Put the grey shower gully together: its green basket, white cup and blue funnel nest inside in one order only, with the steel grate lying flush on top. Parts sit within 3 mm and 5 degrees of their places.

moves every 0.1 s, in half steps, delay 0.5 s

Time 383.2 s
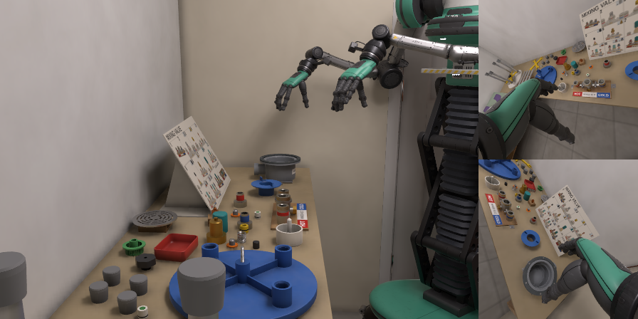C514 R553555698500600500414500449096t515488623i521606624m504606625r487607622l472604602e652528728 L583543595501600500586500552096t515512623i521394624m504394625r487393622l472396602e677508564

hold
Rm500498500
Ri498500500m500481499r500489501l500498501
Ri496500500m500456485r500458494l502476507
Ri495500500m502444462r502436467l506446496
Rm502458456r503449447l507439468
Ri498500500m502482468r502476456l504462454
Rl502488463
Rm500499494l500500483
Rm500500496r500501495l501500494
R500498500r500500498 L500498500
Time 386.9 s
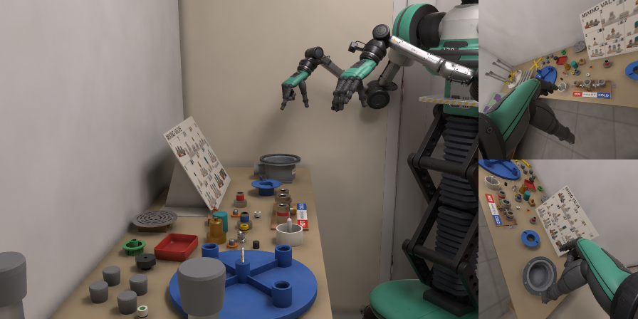C514 R553555698500600500414500449072t515488623i516605624m506544574r490540566l479539559e642548731 L583543595501600500586499552096t515512623i521394624m504394625r487393622l472396602e670525562

R490500399t500513500i500487500
R492500407t500514500i500487500
R493498417t500512500i500488500
R496498437t500510500i500488500
R497500457t500509500i500494500
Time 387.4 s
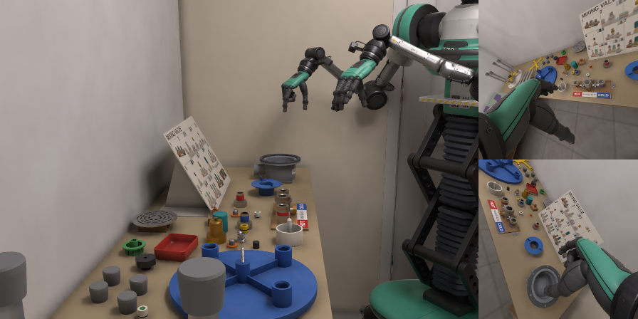C514 R551555683500600501414501449050t515502624i516591625m506544574r490540566l479539559e637548728 L583543595501600500586500552096t515512623i521394624m504394625r487393622l472396602e670525562

R498500478t500508500i500496500
Rt500502500i499497500
Ri499499500
Rt500507498i500491498m500500499r500501499l500500499
Rt500502500i500498500m500500501r500501500l500501500
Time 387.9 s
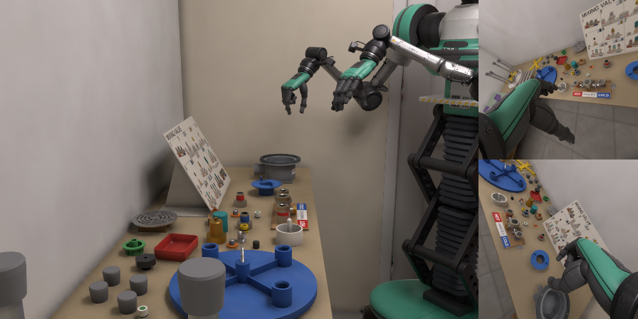C514 R549555662500600501414501449022t515520624i516571625m506543574r490540566l479539559e628548718 L583543595501600500586500552096t515512623i521394624m504394625r487393622l472396602e670525562

Rt500507499i501493499m500500499r500500499 B503502503
Rt500498501i500503501m500500501r500500501l500500501 B508505508
B515510515
B520514521
Ri499501500 B526518527
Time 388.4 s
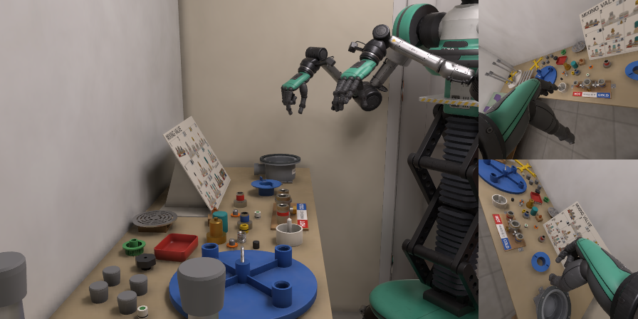C514 R549555660500600500414500449012t515527624i515565625m506543573r490540566l479539559e627548716 L583543595501600500586499552096t515512623i521394624m504394625r487393622l472396602e670525562

B530521531
B535524535
B537527539
B540529542
B541530543
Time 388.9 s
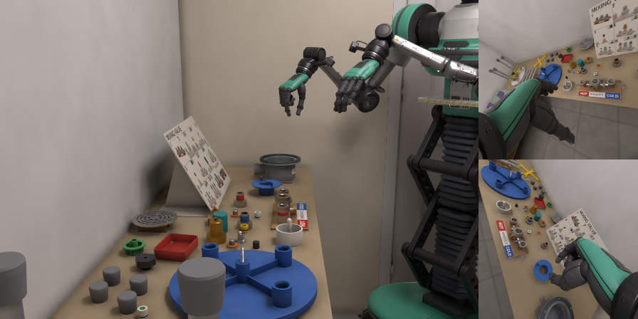C514 R546555647500600500416500445013t515527624i516567625m506543574r490540567l478539560e623548708 L583543583501600500583500556096t515512623i521394624m504394625r487393622l472396602e670525556

B542530543
B541529543
B540529542
B538527540
B536525537
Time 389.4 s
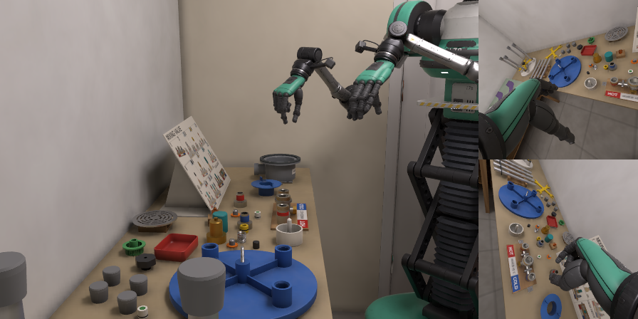C514 R539555606500600500425500434014t515526624i515567625m506543574r490540567l478539560e608548679 L584543548501600500575500566096t515512623i521394624m504394625r487393622l472396602e675525533

B532522533
B527519529
B522515523
R502498506 B516511517
B511507511
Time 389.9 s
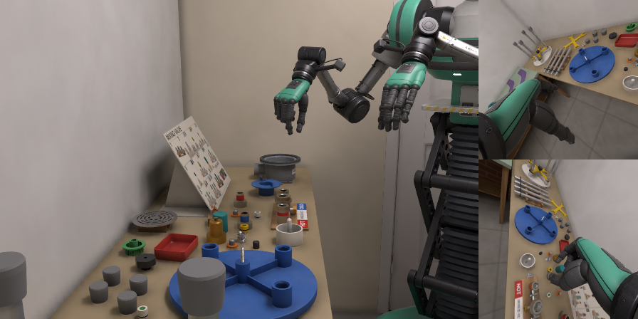C514 R538555560500600501435501424014t515526624i515567625m506543574r490540567l478539560e595548641 L591543509501600500564499577096t515512623i521394624m504394625r487393622l472396602e683525508

hold
hold
hold
L501498504
hold
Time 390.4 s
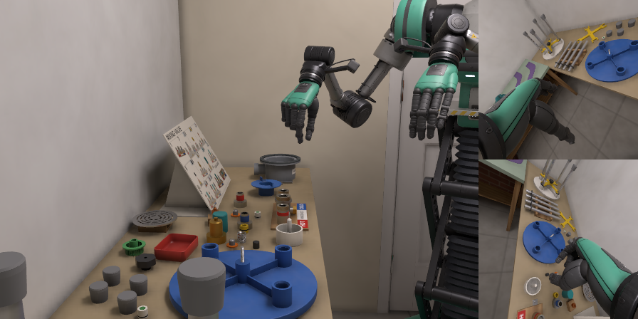C514 R541555533500600501442501419014t515526624i515567625m506543574r490540567l478539560e590548617 L598543487500600501557499582096t515512623i521394624m504394625r487393622l472396602e690525493

hold
hold
hold
hold
R497520505500502500500
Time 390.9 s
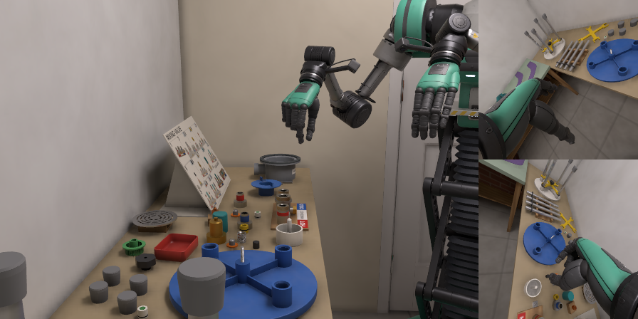C514 R541555533500600500442500418014t515526624i515567625m506543574r490540567l478539560e590548615 L599543487500600500557500582096t515512623i521394624m504394625r487393622l472396602e691525491

R494542508500504500500
R488570511500506500500
R485586514500508500500
R484598517500510500500
R484598519498510501500
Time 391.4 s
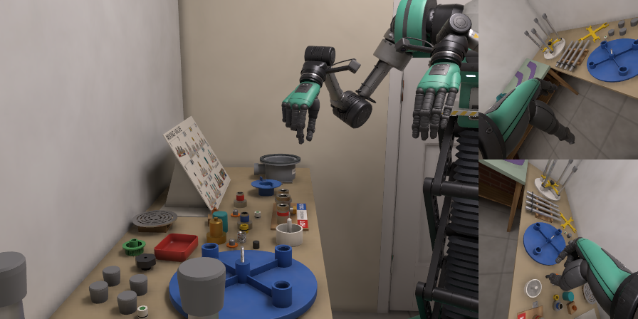C514 R541555532500600500442500418014t515526624i515567625m506543574r490540567l478539560e590548615 L599543486500600500557499582096t515512623i521394624m504394625r487393622l472396602e691525491

R484598519498510501500
R482596519499510502500
R482590519501508502500
R480582520501508502500
R482560517500506500500
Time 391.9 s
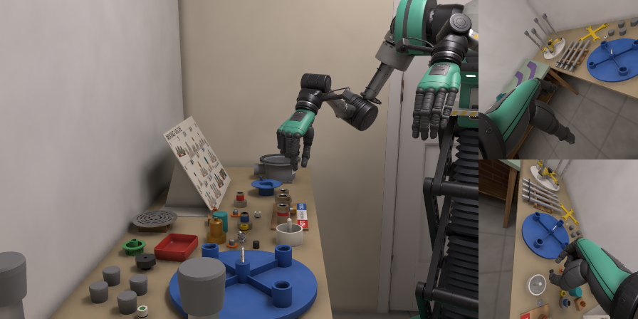C514 R538575536501600501437501422014t515526624i515567625m506543574r490540567l478539560e596552620 L599543486500600500557499582096t515512623i521394624m504394625r487393622l472396602e691525491

R486540516498504501500
hold
R499504502
hold
R500500500
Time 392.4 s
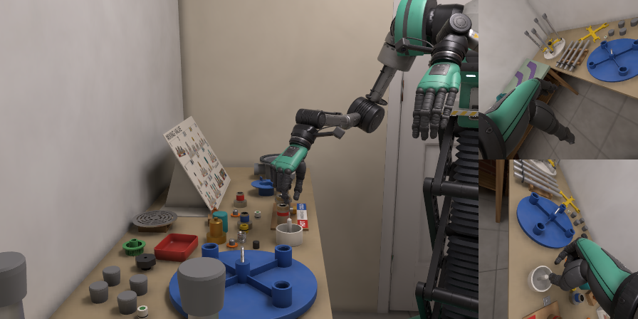C514 R533598541500600500431500427014t515526624i515567625m506543574r490540567l478539560e602554623 L599543486500600500557499582096t515512623i521394624m504394625r487393622l472396602e691525491

R501502502
R502520506502500499500
R504538509
R504548509
R503546505t500504500i500498500
R501538504t500506500i500496500
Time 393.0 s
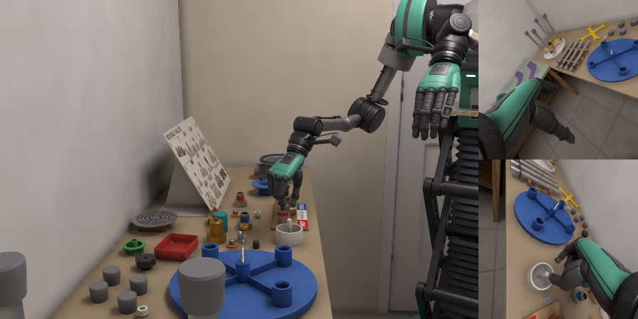C514 R531602542500600499430499428014t515526624i515567625m506543574r490540567l478539560e603554624 L599543486500600500557499582096t515512623i521394624m504394625r487393622l472396602e691525491

R501526502i500496500
R500514500t500505500i500495500
Rt500505500i501495500
Ri501495500
Rt500505500i501495500
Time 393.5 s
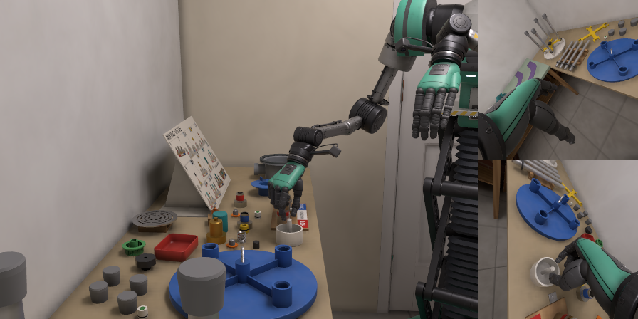C514 R532610544500600500430500428013t515527624i515567625m506543574r490540567l478539560e604555624 L599543486500600500557499582096t515512623i521394624m504394625r487393622l472396602e691525491

Rt500501499i500499499r500500499
Rt500506498i500495498m500500499r500500498l500500499
Rt501510497i501491497m500500497r500500497l501500497
Rt501509497r500500497
R500494500t501509497m500500497r500500497l501501497
